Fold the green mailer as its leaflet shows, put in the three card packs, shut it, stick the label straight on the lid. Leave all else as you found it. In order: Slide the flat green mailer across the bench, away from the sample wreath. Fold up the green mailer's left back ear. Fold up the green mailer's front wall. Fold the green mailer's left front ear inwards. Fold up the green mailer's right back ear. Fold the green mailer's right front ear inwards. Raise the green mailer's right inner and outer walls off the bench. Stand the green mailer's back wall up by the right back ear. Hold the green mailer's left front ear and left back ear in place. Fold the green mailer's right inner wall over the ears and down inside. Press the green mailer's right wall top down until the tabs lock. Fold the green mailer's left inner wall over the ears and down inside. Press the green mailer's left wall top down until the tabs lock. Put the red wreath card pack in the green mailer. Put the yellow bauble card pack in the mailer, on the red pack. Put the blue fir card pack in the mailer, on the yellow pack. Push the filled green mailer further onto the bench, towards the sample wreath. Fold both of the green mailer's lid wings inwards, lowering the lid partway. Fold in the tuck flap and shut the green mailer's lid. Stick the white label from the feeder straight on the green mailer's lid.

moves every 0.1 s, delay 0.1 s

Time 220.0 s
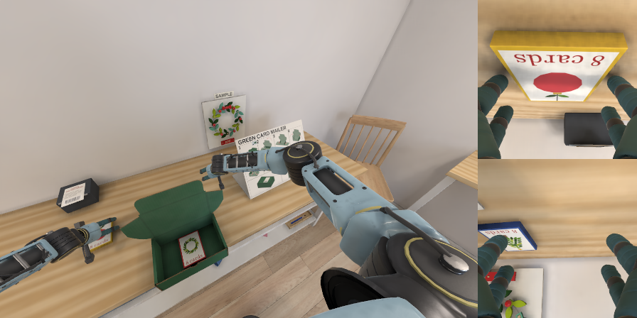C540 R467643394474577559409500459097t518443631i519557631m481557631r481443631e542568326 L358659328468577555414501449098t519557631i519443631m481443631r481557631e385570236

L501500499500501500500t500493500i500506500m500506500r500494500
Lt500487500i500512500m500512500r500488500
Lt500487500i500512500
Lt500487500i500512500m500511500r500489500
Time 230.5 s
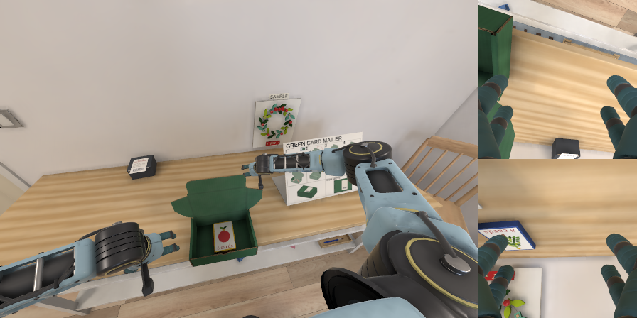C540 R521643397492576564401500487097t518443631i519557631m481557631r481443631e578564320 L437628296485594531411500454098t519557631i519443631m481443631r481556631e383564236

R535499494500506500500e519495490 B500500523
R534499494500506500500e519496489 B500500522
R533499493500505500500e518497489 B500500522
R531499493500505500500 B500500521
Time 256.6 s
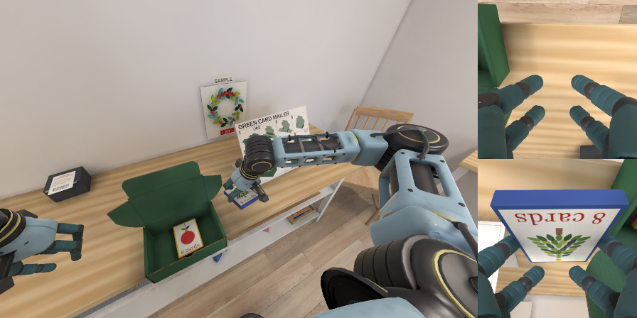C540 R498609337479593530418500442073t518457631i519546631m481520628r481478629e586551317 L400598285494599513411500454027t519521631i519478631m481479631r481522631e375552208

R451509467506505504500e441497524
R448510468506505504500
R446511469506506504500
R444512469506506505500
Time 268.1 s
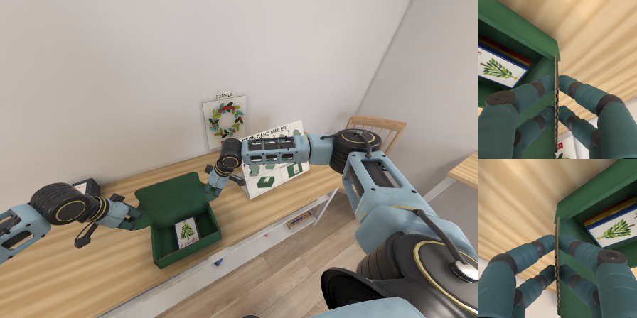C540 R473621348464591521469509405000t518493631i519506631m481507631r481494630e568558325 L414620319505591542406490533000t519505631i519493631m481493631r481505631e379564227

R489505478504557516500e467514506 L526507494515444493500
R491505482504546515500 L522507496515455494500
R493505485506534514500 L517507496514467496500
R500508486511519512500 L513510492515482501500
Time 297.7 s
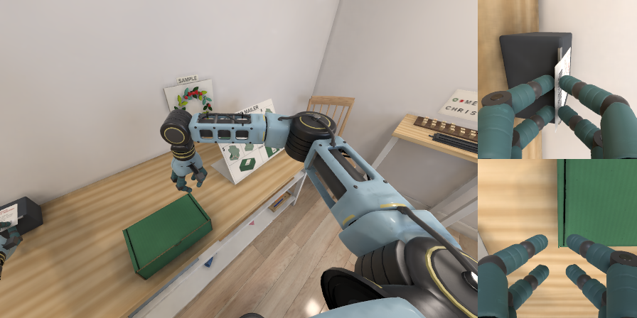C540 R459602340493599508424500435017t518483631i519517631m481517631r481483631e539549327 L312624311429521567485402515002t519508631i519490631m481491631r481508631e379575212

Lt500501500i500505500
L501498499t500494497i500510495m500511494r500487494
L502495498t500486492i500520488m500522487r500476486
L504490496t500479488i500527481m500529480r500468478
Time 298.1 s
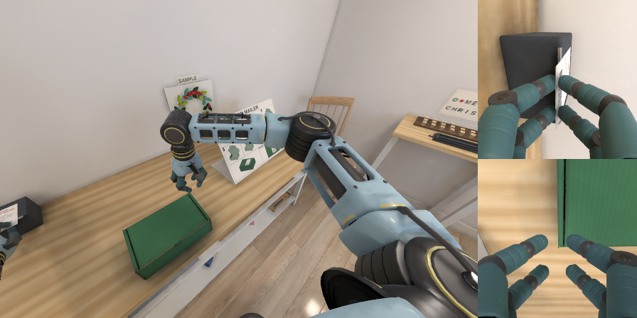C540 R459602340493599508424500435017t518483631i519517631m481517631r481483631e539549327 L312624310429521567485402515000t519507631i519494631m481494631r481507632e379575212

L509482493t500481489i500526482m500528481r500469479
L513473489501500500500
L518464484
L522458479
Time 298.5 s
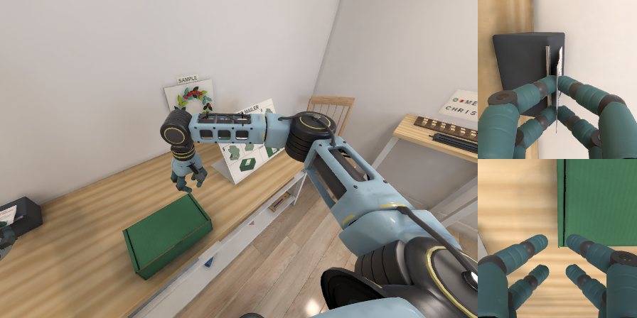C540 R459602340493599508424500435017t518483631i519517631m481517631r481483631e540549327 L314619308429521567485402515000t519505630i519495630m481495631r481505631e378572207

L526457476
L528460475
L521472482
hold
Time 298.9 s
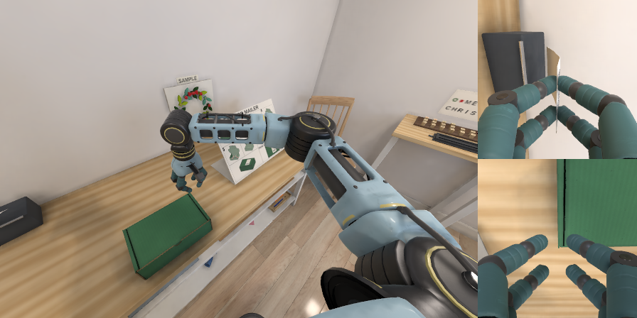C540 R459602340493599508424500435017t518483631i519517631m481517631r481483631e539549327 L322605301429521567485402514000t519505630i519495630m481495631r481505631e377564194

hold
hold
hold
hold
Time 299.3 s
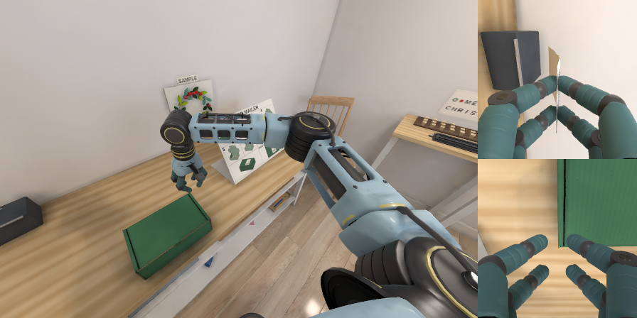C540 R459602340493599508424500435017t518483631i519517631m481517631r481483631e539549327 L324602299429521568485402514000t519505630i519495630m481495631r481505631e377563191

hold
L502498498
hold
hold
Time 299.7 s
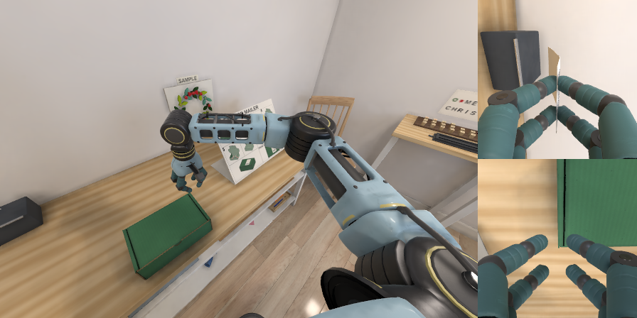C540 R459602340493599508424500435017t518483631i519517631m481517631r481483631e539549327 L324601298429521568485402514000t519505630i519495630m481495631r481505631e377563191

L501498499
hold
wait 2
L521498502
L541498504499501500500
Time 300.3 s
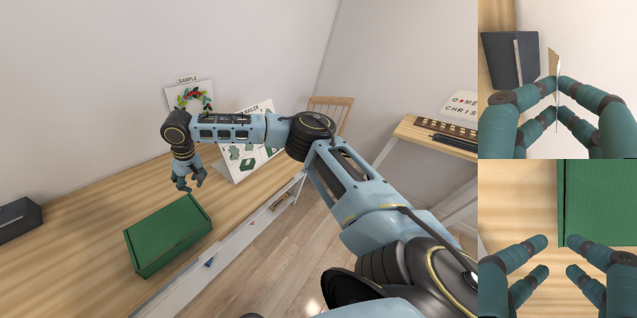C540 R459602340493599508424500435017t518483631i519517631m481517631r481483631e539549327 L325601298429521568485402514000t519505630i519495630m481495631r481505631e378562190

L556498505499502499500
L559497505
L559497505499502499500
L559498505
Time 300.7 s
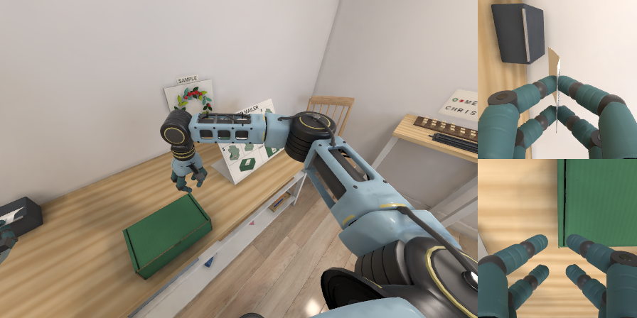C540 R459602340493599508424500435017t518483631i519517631m481517631r481483631e539549327 L343601300430522568484402515000t519505630i519495630m481495631r481505631e378563190

L559498506499502499500e497502514
L559498507499501499500
L558497509499501499500
L558498512499502499500
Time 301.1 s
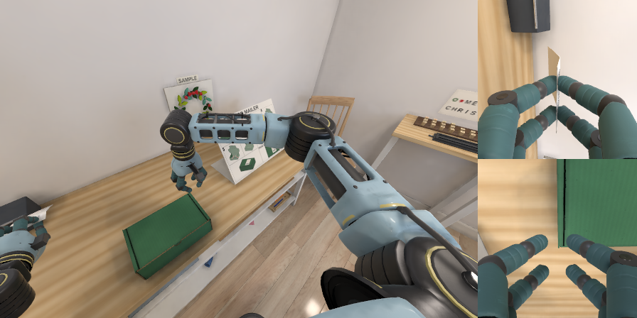C540 R459602340493599508424500435017t518483631i519517631m481517631r481483631e539549327 L364600302432524569483403517000t519505630i519495630m481495631r481505631e377564194

L557498516499502499500
L555498519499502499500
L555497520t500483490m500528480
L556497518499501499500
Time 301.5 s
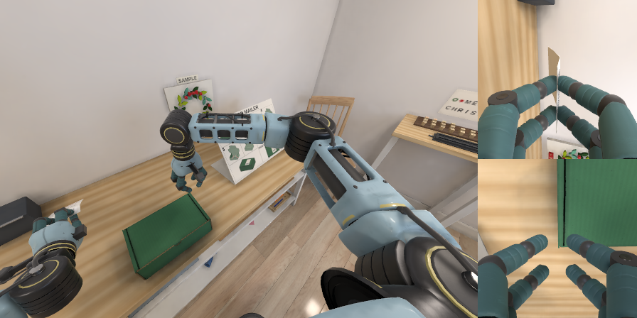C540 R459602340493599508424500435017t518483631i519517631m481517631r481483631e539549327 L383600308433525570483403518000t519505630i519495630m481495631r481505631e377568206

L557498515499501499500e511513550
L558498511499502499500
L558498507
L558498504499502500500
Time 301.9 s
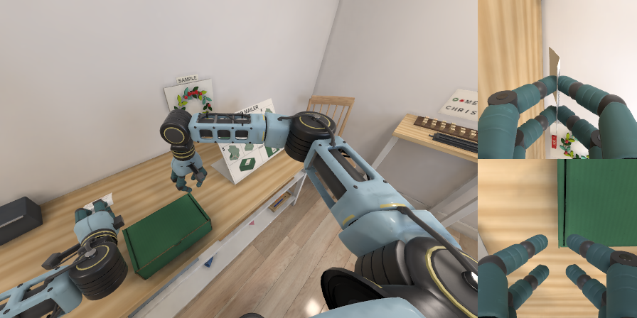C540 R459601340493599508424500435017t518483631i519517631m481517631r481483631e539549327 L403599313435527571482404520000t519505630i519495630m481495631r481505631e380573223

L558498500499501499500
L556498496499501499500
L547498494499501499500
L538499493
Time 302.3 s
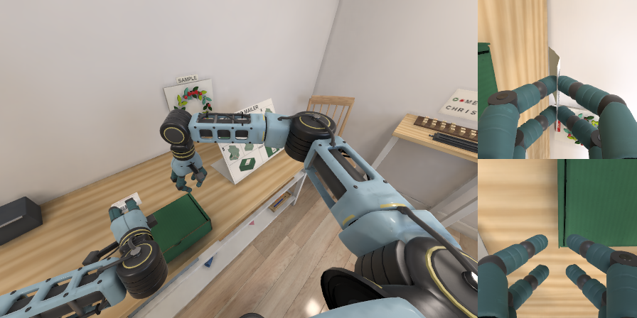C540 R459601340493599508424500435017t518483631i519517631m481517631r481483631e539548327 L423598312436528571481404521000t519505630i519495630m481495631r481505631e389578239

L532499494500502499500e526542501
L528499493e532559489
L533500493e545569484
L542502494500500500500e557561489
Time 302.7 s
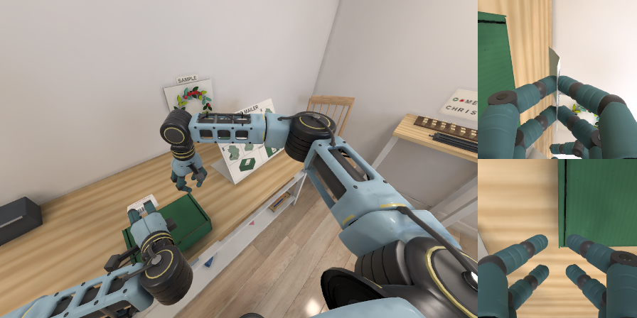C540 R459602340493599508424500435017t518483631i519517631m481517631r481483631e539548327 L435598310438530572480405523000t519505630i519495630m481495631r481505631e398591242

L545511498e559550490
L540520502499501500500e551538488
L527519503e532523489
Le515511493
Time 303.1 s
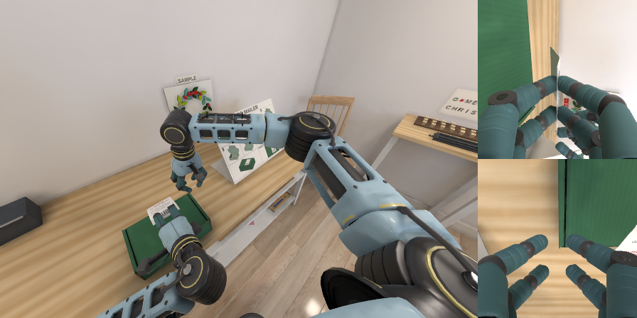C540 R459601340493599508424500435017t518483631i519517631m481517631r481483631e539549327 L450603310438531572480405524000t519505630i519495630m481495631r481505631e418609239

hold
L500501499
hold
hold
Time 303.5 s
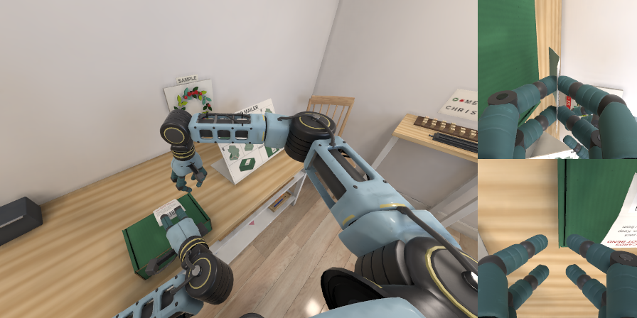C540 R459602340493599508424500435017t518483631i519517631m481517631r481483631e539549327 L452605310439531573480405524000t519505630i519495630m481495631r481505631e422612237

L499504500e502504495
L499510502501500500500e505508489
L498514502e507510485
L499516500e506509485
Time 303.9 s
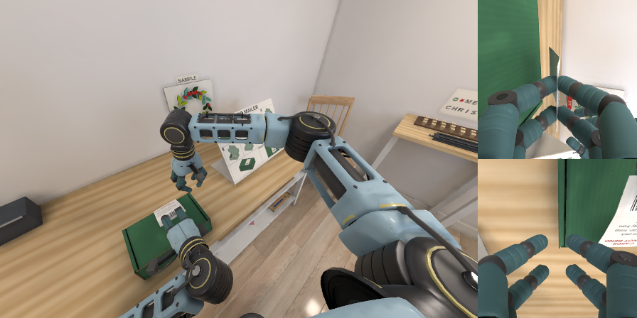C540 R459601340493599508424500435017t518483631i519517631m481517631r481483631e539549327 L451608311439531573480405523000t519505630i519495630m481495631r481505631e423614234

L500515499500500500500e506508487
L501514498499500499500e506507488
R489504494 L501512498498500498500e507506489
R475510488 L502510497497500497500e508506490
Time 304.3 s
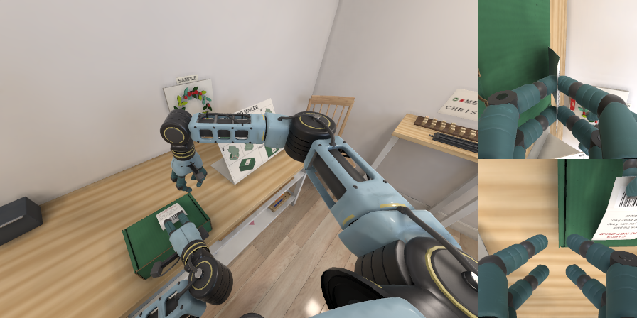C540 R458602339493599508424500435017t518483631i519517631m481517631r481483631e538549327 L451613311439532572479405524000t519505630i519495630m481495631r481505631e425617229

R464515483 L501508497496500496500e509506491
R460517482 L501506497494500495500e511506492
R459519481 L501503498493500494500e513505494
R460520481 L502502498492500493500
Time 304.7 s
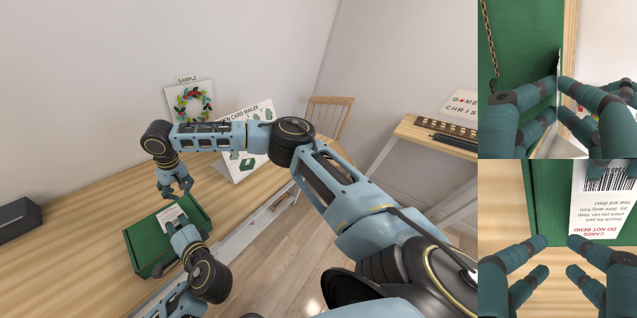C540 R447607335494599508424500435017t518483631i519517631m481517631r481483631e528551325 L452616311440539570475408530000t519505630i519495630m481495631r481505631e428619227

R468525485 L501501498494500495500e510503497
R478528490
R490526494
R496518497
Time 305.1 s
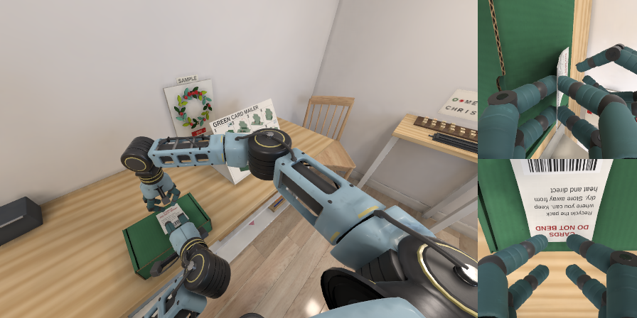C540 R436617330494599508424500435017t518483631i519517631m481517631r481483631e515556319 L452616310443547567469412536000t519505630i519495630m481495631r481505631e432620226

R500511499
R501508499 Lt500486492i500523485m500525483r500474483
R501505499 Lt500494497i500510495m500511494r500488494
Lt500501500i500499500m500499500r500501500
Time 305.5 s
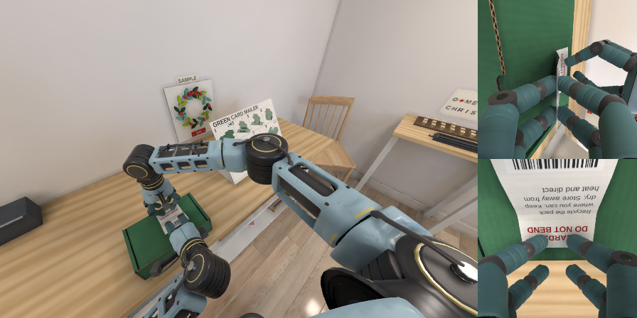C540 R435620330493599508424500435017t518483631i519517631m481517631r481483631e515558319 L452616310443547567470412535000t519506630i519495630m481495631r481505631e432620226

Lt500503500i500497500m500497500r500503500
Lt500504500i500496500m500495500r500505500
Lt500514501i500486500m500485500r500515500
Ri500501501 Lm500483500r500513500
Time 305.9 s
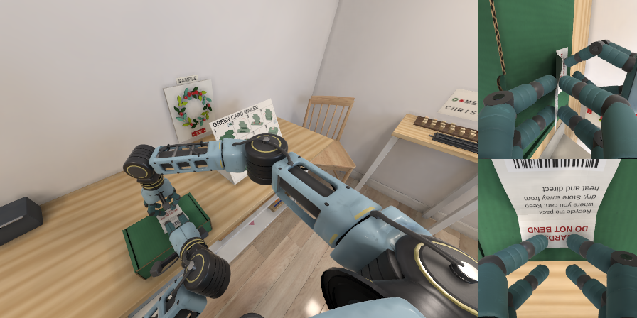C540 R435620330493599508424500435017t518483631i519517631m481517631r481483631e515558319 L452616310443547567470412535003t519510630i519491630m481491631r481509631e432620226

Lt500508501m500484500
Lm500489499
Rt501499501 Lt500501500
hold
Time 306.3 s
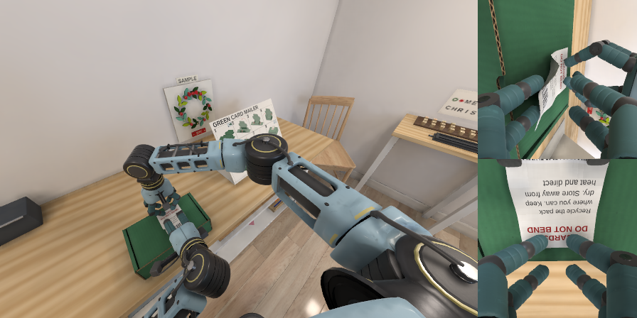C540 R435620330493599508424500435017t518483631i519517631m481517631r481483631e515558319 L452616310443547567470412535025t519520631i519479631m481474631r481521631e432620226

L501499499499500499500m500499500
L502498499498500498500m500501500
Rt500499501 L502498499497500497500m500502501
L502497499497500497500m500503501e508502499
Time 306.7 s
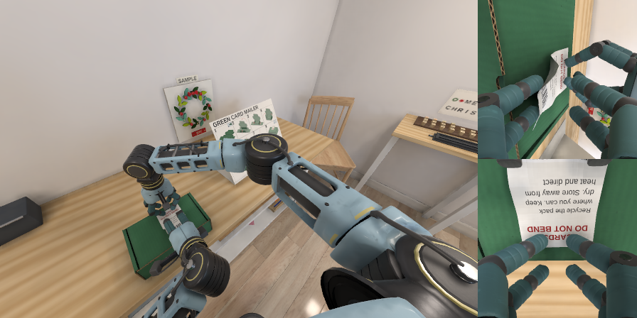C540 R435620330494599508424500435017t519483631i519517631m481517631r481483631e515558319 L452616310443548567469412537026t519521631i519478631m481474630r481521631e432620226

Lm500503500
Lm500503500
Lm500503500
Lm500503500
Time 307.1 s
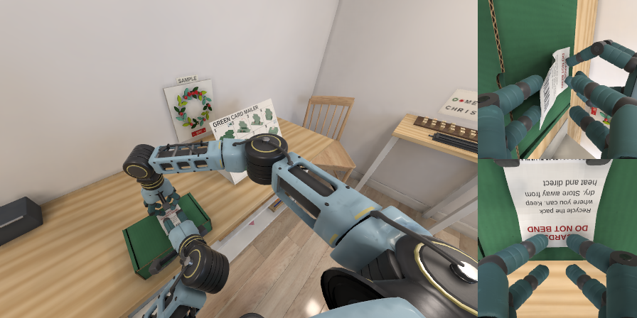C540 R435620330494599508424500435017t519483631i519517631m481517631r481483631e515558319 L452616310444551566467414539026t519521631i519478631m481477631r481521631e434620226

Ri500502501 Lm500503500
hold
Rt500498500
L499500499
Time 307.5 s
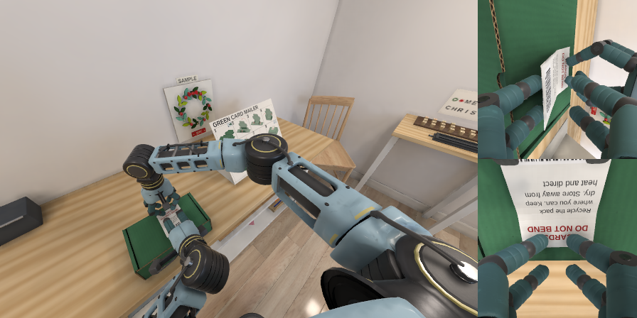C540 R435620330494599508424500435017t519483631i519517631m481517631r481483631e515558319 L453616310444551566467414539026t519521631i519479631m481480631r481521631e434620226

L499501500
hold
hold
hold
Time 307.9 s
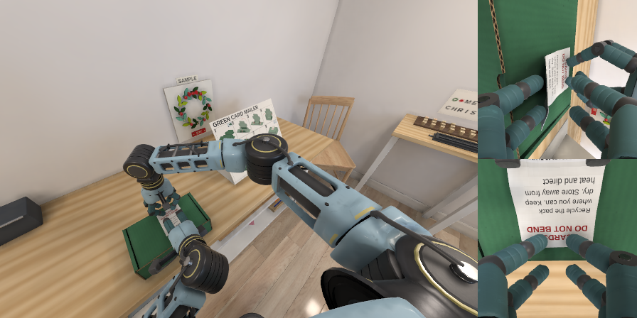C540 R435620330493599508424500435017t519483631i519516631m481517631r481483631e515558319 L452616310444551566467414539026t519521631i519479631m481480631r481521631e434620226

L501500497m500499500e504502496
Ri500503501 L503500495e508503493
Rt500498501 L506500492e511504491
L510500490e513504490
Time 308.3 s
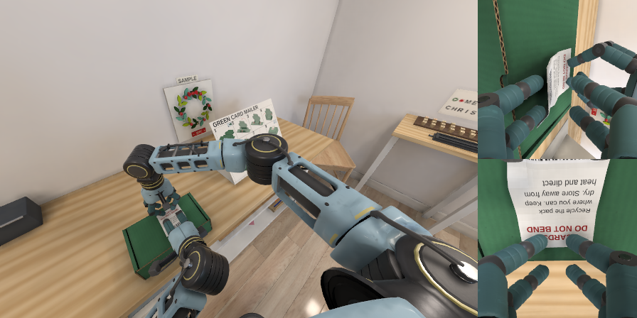C540 R435620330493599508424500435017t519483631i519516631m481517631r481483631e515558319 L452616310444551565466414539026t519521631i519479631m481479631r481521631e435621224

L514500486499501499500m500500499e517505486
Rt499499501 L516501483498501498500e521505483
L517505481e523505478
Ri500503501 L517510480498500498500e523505475
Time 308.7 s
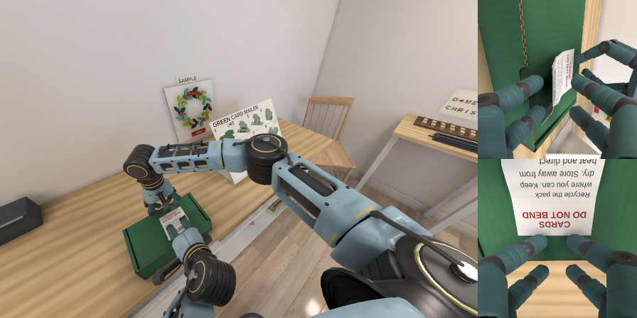C540 R435620330493599508424500435018t519483631i519517631m481517631r481483631e515558319 L457617305445553565466415540026t519521631i519479631m481479631r481521631e441623220

L515514481497500499500e516503478
L513517483497500499500e508502482
L509522488
Rt500499501 L504526494
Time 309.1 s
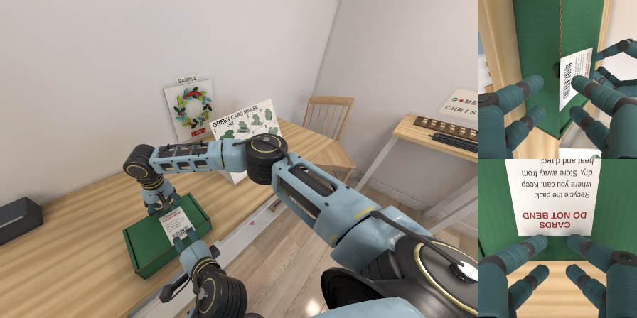C540 R435620330494599508424500435018t518483631i519517631m481517631r481483631e514558319 L462622298446555564465417543026t519521631i519479631m481479631r481521631e446624212

L499527500
Ri500502501 L496524505
L495516504
L497507502
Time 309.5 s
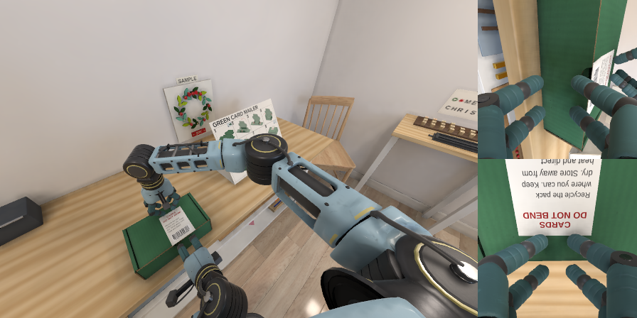C540 R435620330494599508424500435018t518483631i519518631m481517631r481483631e514558319 L461631299446556563464417543026t519521631i519479631m481479631r481521631e444624209

Rt500499500
hold
hold
R500499500i500502501 L498488500500503500500
R500495500 L496477501500506500500
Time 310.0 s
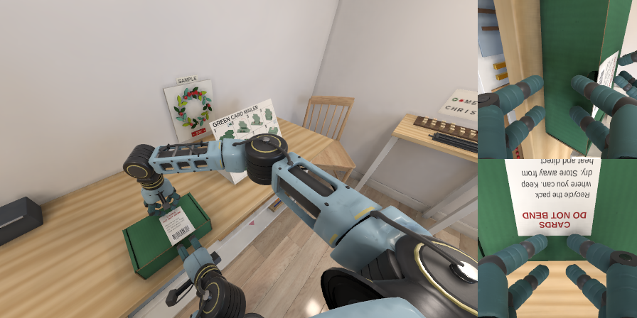C540 R435620330493599508424500435018t518483631i519517631m481517631r481483631e514558319 L461631299447556564465417543026t519521631i519479631m481479631r481521631e444624208

R500491499 L493472505500508500500
R500488499i500499500 L492475508501507500500
R501490498t500501500 L492483509
R501494499i500498499 L492490508500502500500
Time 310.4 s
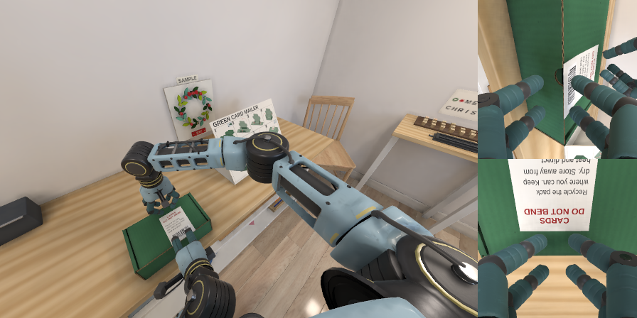C540 R435617330493599508424500435020t518482631i519518632m481517631r481483631e515557319 L459623301452556568468417546026t519521631i519479631m481479631r481521631e442624210

Ri500499499 L495496505
hold
hold
hold
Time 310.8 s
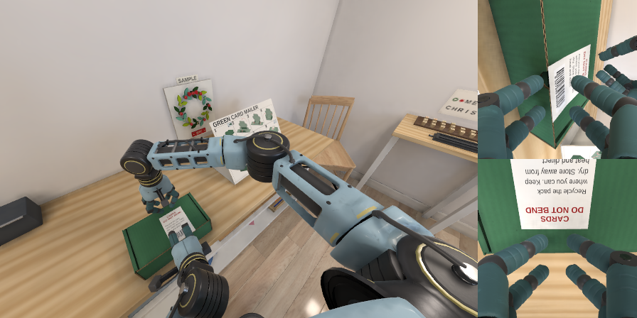C540 R435617330493599508424500435017t518483631i519517631m481517631r481483631e515556319 L457621303453556568468417546026t519521631i519479631m481479631r481521631e441624211

L500499501
L499499504
L498499505
L498498503
L498497502
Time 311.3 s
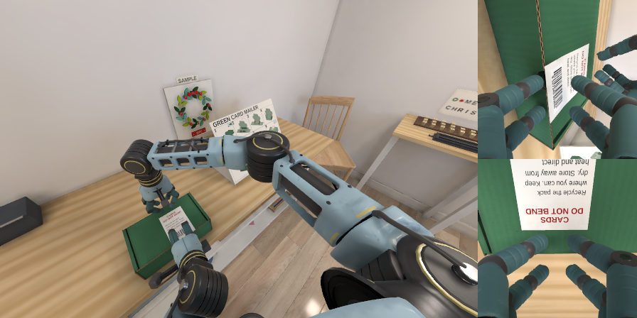C540 R435617330493599508424500435017t518483631i519517631m481517631r481483631e515556319 L457621304453556568468417546027t519521631i519478631m481479631r481521631e441624212

L498495501i500501501
L498493501
L498491502501499500500i500502500
L498492502501496500500
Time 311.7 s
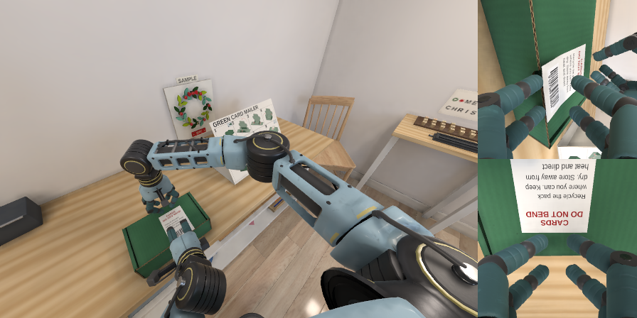C540 R435617330493599508424500435017t518483631i519517631m481517631r481483631e515556319 L456619305453556568468417546027t519521631i519478631m481479631r481521631e441624213

L498494503500493500500
L497496503500492500500m500500501
L497498503500493500500
L497499502500495500500
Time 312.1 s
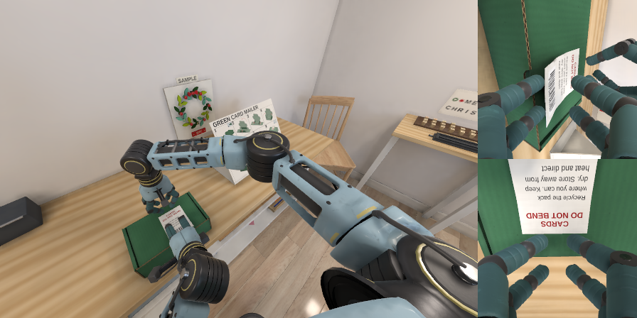C540 R435617330493599508424500435017t518483631i519517631m481517631r481483631e515556319 L455617306448556564465417543026t519521631i519479631m481479631r481521631e444623216

L498500502
hold
L499500500
hold
